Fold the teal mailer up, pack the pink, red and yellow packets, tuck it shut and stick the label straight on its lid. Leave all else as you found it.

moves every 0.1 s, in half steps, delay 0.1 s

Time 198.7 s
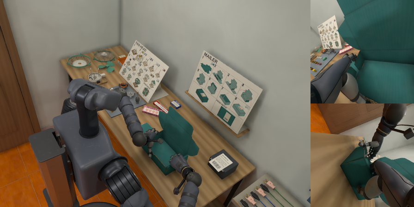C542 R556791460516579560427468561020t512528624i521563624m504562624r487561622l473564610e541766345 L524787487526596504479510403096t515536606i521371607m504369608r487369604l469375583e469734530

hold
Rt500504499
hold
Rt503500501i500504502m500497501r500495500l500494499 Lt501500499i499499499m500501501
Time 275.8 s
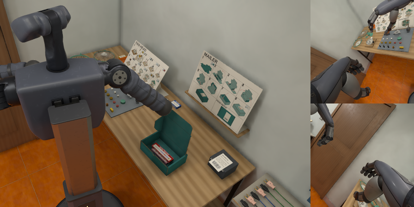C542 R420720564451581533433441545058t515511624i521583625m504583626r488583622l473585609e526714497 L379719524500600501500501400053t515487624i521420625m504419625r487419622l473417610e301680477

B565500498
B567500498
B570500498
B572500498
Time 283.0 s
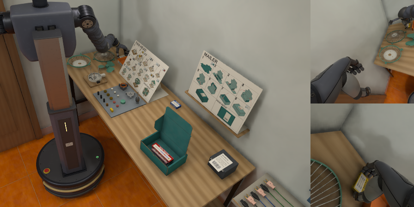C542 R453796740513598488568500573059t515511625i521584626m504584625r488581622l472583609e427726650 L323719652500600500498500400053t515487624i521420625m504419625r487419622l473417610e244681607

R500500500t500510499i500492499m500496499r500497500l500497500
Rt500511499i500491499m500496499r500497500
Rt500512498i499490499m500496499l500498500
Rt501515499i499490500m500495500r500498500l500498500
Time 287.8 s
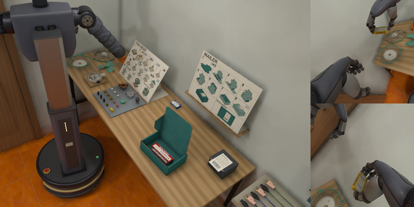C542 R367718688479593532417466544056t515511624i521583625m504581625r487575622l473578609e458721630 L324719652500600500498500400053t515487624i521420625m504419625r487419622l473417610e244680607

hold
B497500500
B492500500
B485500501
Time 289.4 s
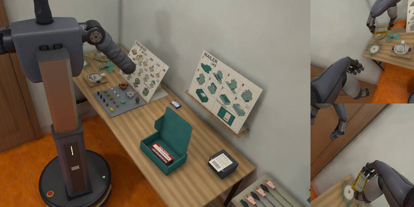C542 R388718636479593531416466543056t515512624i521583625m504581625r487576621l473578609e482721576 L345719599500600500499500400053t515487624i521420625m504419625r487419622l473417610e269680549

Rt501515498 B429500503
B428500503
Rt501514499 B427500503
B426500503
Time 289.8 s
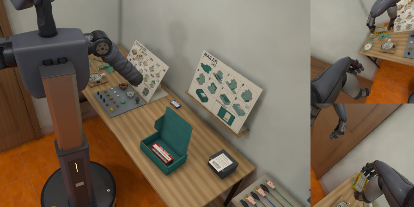C542 R402718604479593531416466542056t515512624i521583625m503581625r487576621l473578609e494721548 L359719567500600500500500400053t515487624i521420625m504419625r487419622l473417610e281680519

B427500503
B428500503
Rt501516498r501500500 B429500503
B431500503
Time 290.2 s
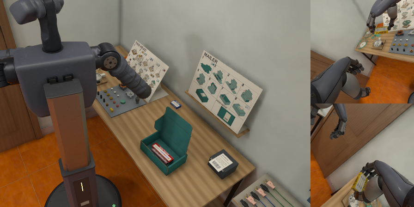C542 R414718575478593531416466541056t515511624i521582625m503581625r488576621l473578609e507721520 L372719537500600500501500400053t515487624i521420625m504419625r487419622l473417610e295681490

B433500503
B436500503
B440500502
Rt501515498 B444500502
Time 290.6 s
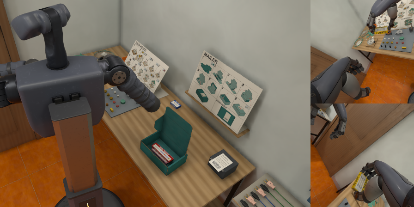C542 R424718552478592531415466541056t515512624i521583625m503581625r488576621l473578609e519721495 L383719514500600501501501400053t515487624i521420625m504419625r487419622l473417610e306681463

B447500502
B452500502
B457500502
Rt501514499i499491500r499500500 B462500502
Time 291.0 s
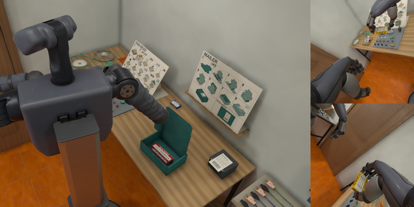C542 R433718532478592531415466540056t515511624i521583625m503581625r488576621l473578609e528721477 L392719494500600501502501400053t515487624i521420625m504419625r487419622l473417610e316681444

Rm501496500 B468500501
B474500501
Rt502515498i500490499m501496499 B480500501
Rr500498500 B486500500
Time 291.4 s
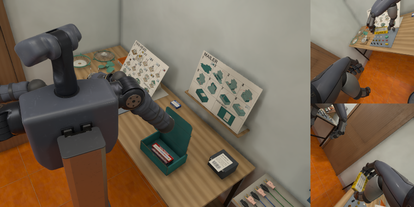C542 R439718519478592531415466540056t515512624i521583626m504582626r487576621l473578609e533721466 L398719481500600501503501400053t515487624i521420625m504419625r487419622l473417610e321681432

B492500500
B497500498
B500500493
Rt500515499r500501500 B501500486
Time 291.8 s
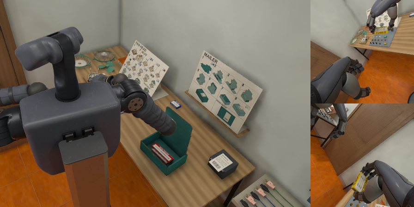C542 R440718517478593531415466540056t516511624i521583625m504581625r487575621l473578609e534721464 L399719479500600501502501400053t515487624i521420625m504419625r487419622l473417610e322681431

B501500478
R503498500 B501500470
B501500462
R503500500 L503500500 B501500456
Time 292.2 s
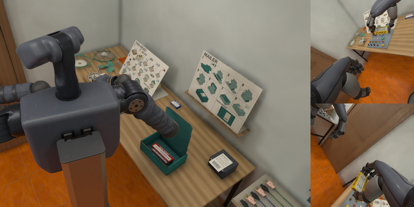C542 R448718518480593532418466546056t515511624i521583625m504582625r487575621l473578609e539721457 L404719483500600500495500400053t515487624i521420625m504419625r487419622l473417610e325680442

B501500450
B501500444
R502500499r500499500 B502500438
B502500433
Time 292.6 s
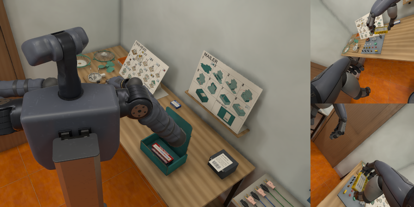C542 R470718517486593535428466560056t515511624i521583625m504582625r487575621l473578609e548721441 L420719490500600500477500403053t515487624i521420625m504419625r487419622l473417610e334681462

B502500429
B502500425
B502500422
L502500499 B502500420
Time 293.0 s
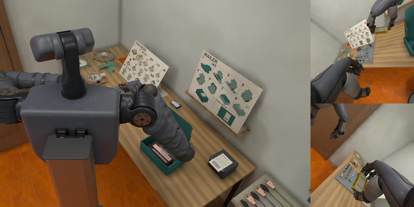C542 R493718511493593537441466573056t515511624i521583625m504581625r487575621l473578609e555721418 L439719494500600500459500409053t515487624i521420625m504419625r487419622l473417610e351681487

B502500418
B503500417
B503500416
B502500417
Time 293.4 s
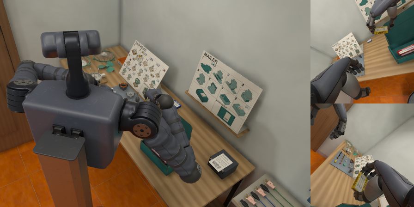C542 R519718497503593538461466585056t515511624i521583625m504581625r487575621l473578609e556721392 L463719494500600500437500422053t515487624i521420625m504419625r487419622l473417610e376681509

B502500418
R500498497 L499498498 B502500420
B502500423
B502500427
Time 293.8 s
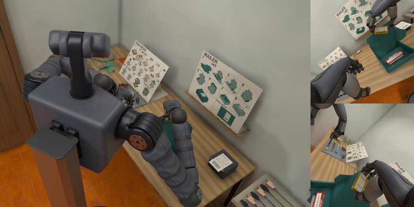C542 R541718477512593536483466593056t515511624i521583625m504581625r487575621l473578609e551721366 L485719488500600500420500440053t515487624i521420625m504419625r487419622l473417610e404681523

B502500431
R498500501 B502500435
B502500441
B502500447
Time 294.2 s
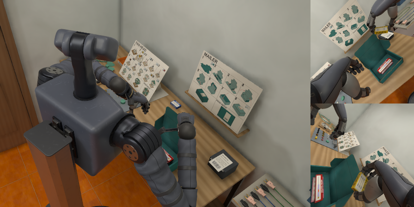C542 R554718457519593533502466594056t515511624i521583625m504581625r487575621l473578609e542721347 L503719479500600500410500457053t515487624i521420625m504419625r487419622l473417610e429681530

B501500454
L498500501 B501500461
Rt502516498m499496499 B501500468
B501500475
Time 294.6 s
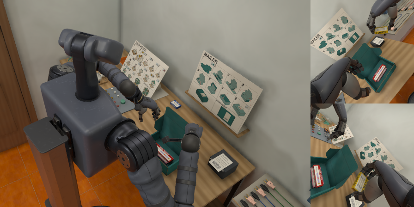C542 R562718441523593530516466593056t515511624i521583625m504581625r487575621l473578609e535721336 L514719471500600500404500471053t515487624i521420625m504419625r487419622l473417610e446681532

R500500503 L498500501 B501500482
R498500504 L497500502 B501500490
hold
Rt501515498r501500500
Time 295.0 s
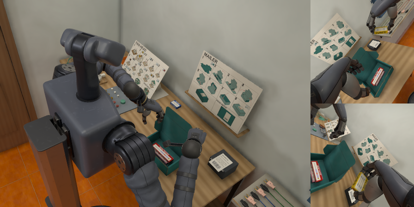C542 R563718438524593529519466592056t516512624i521583625m503581625r487575621l473578609e533721334 L516719469500600500403500474053t515487624i521420625m504419625r487419622l473417610e450681532

hold
hold
hold
hold
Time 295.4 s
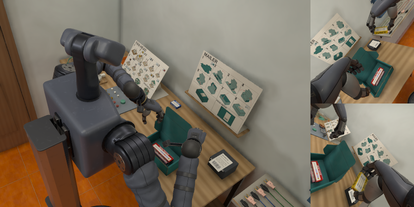C542 R563718438525593529519466592056t516512624i521583625m503581625r488575621l473578609e533721334 L516719469500600500403500474053t515487624i521420625m504419625r487419622l473417610e450681532

R500504500 L500504500
R500514500e500514500 L500514500e500514500
R500526500e501528502 L500526500e500526500
R500536500e501538502 L500534500e500536500
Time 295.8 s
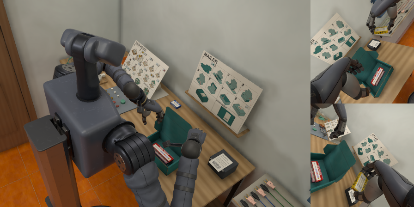C542 R563721438525593529519466592056t516512624i521583625m503581625r488575621l473578609e533724334 L516722469500600500403500474053t515487624i521420625m504419625r487419622l473417610e450684532

R500542500t500515499m501496500e499540498 L500542500e500542500
R500552500e495542496 L500552500e497548500
R500550500e495542496 L500550500e497548500
R497542500e497542500 L500544500e497544500
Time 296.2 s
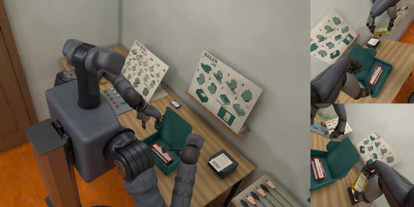C542 R563731438524593529519466592056t515512624i521583625m504582625r488575621l473578609e532733333 L516732469500600500403500474053t515487624i521420625m504419625r487419622l473417610e449693532

R500538500e500542500 L500540500e500540500
R500540500e500542500 L500540500e500540500
R500538500e503540500 L500538500e500540500
R500540500e500540500 L499540498e500540500
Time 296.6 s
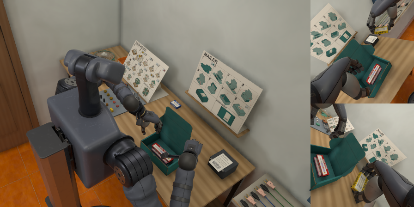C542 R563741438524593529519466592056t515512624i521583625m504582626r488575621l473578609e532742333 L516742469500600500403500474053t515487624i521420625m504419625r487419622l473417610e449702532

R500538500e500540500 L499538498e500538500
R500536500e501540502 L500536500e500538500
R500538500e503540500 L500538500e500540500
R500542500e500542500 L500542500e500542500
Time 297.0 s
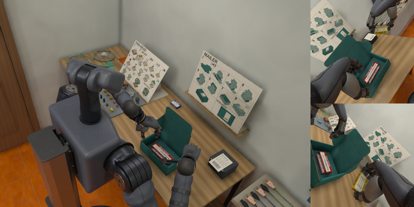C542 R563749438525593529519466592056t515512624i521583625m504582626r488575621l473578609e532751334 L516750469500600500403500474053t515487624i521420625m504419625r487419622l473417610e449711532

R500542500e500542500 L500542500e500542500
R500542500e500542500 L500542500e500542500
R500542500e500542500 L498542501e500542500
R499540498e500542500 L498542501e500540500
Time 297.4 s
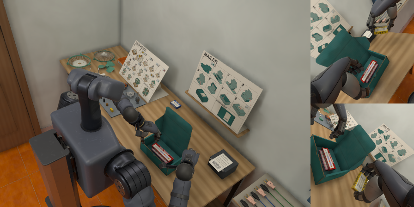C542 R563758438524593529519466592056t515512624i521583625m504582626r488575621l473578609e532760334 L516758469500600500403500474053t515487624i521420625m504419625r487419622l473417610e449720532

R498538501e503542500 L500540500e500540500
R498540501e503540500 L500540500e500542500
R500536500e503540500 L500536500e503540500
R500528500e508538504 L500528500e504534502
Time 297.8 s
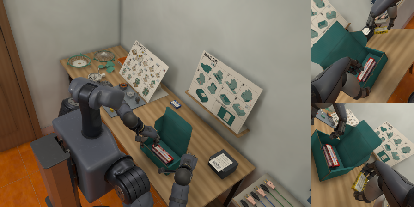C542 R563767438524593529519466592056t515512624i521583625m504582626r488575621l473578609e532769334 L516767469500600500403500474053t515487624i521420625m504419625r487419622l473417610e449729532

R500516500e505526504 L500516500e503520500
Re501510502 L500506500
hold
R499502498
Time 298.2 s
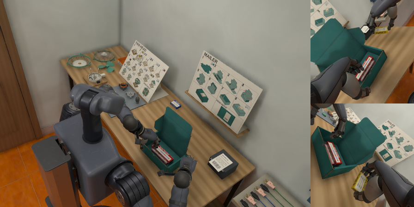C542 R563769438525593529519466592056t515512624i521583625m504582626r488575621l473578609e533772334 L516770469500600500403500474053t515487624i521420625m504419625r487419622l473417610e450732532

hold
hold
R465504530488506504500 L510460518500492497500t500499500i500501500m500501500r501501500
R428504558476514507500 L520418535503486493500
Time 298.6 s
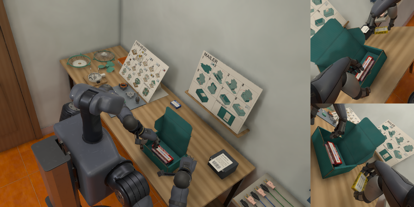C542 R562770438524593527520468593056t515512624i521583625m504582626r488575621l473578609e534774339 L516770469500600500404500473053t515487624i521420625m504419625r487419622l473417610e450730533

R415502574473516507500t502514499r499499500 L522402546504482492500
R420506578476516507500 L522404546503482493500e510438510
R435506585479514508500 L528402539500484497500e513438508
R449506594480512507500e501494648 L532402536498486501500e522442499
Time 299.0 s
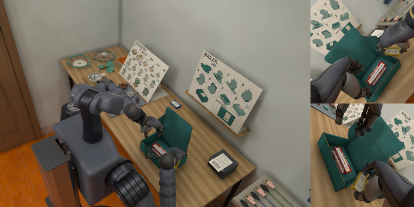C542 R545772454521598507532486594056t516511625i521583625m504581626r487575621l473578609e536781373 L521748479506600502408506461051t515486624i521420625m504420625r488420622l473417610e453717534

R460508604483510507500e526466628 L537402535498486504500e525442494
R470514604486508505500e542450602 L534410535498488504500
R481542584492508503500e540456557 L519444521500494503500
R490568559497508502500e523478518 L506480505
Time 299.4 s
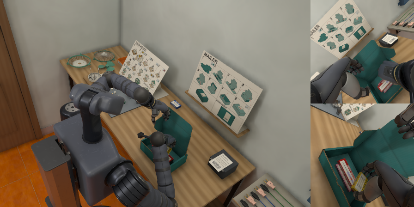C542 R537774475517598493539499592056t516511625i521583625m504581626r487574621l473578609e543772395 L529728486503600501412503452051t515486624i521420625m504420625r488420622l473417610e457707533

R495560528500506503500e505498497
R499536508
R500526500m500496499
R500522497t500515499
